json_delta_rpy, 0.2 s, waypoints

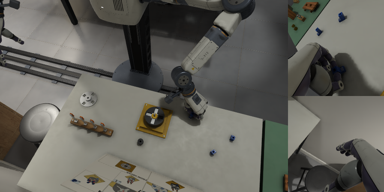R 540 -253 291, 0 0 -100, 100 0 0, 96, tips 15 -12 123, 21 106 124, 4 106 125, -13 107 122, -28 104 102. L 463 498 8, 0 0 -100, -40 -92 0, 4, tips 17 -32 107, 18 -57 109, 6 -43 74, -10 -40 66, -21 -39 60. Camera 850 448 834, -44 -21 -87, -32 94 -7

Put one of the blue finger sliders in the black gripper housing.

{"right": {"position": {"x": 0.2, "y": 0.5, "z": -0.4}}, "left": {"position": {"x": 0.1, "y": 0.1, "z": 8.9}, "rotation": {"roll": 0.1, "pitch": 0.1, "yaw": -0.3}, "grip": 0.00, "thumb": {"thumb_x": 0.9, "thumb_y": -6.7, "thumb_z": -4.0}, "index": {"index_x": 2.2, "index_y": 7.1, "index_z": -5.1}, "middle": {"middle_x": 0.0, "middle_y": 0.0, "middle_z": -4.2}, "ring": {"ring_x": 0.0, "ring_y": 0.0, "ring_z": -4.7}, "little": {"little_x": 1.1, "little_y": -1.0, "little_z": -4.7}}}
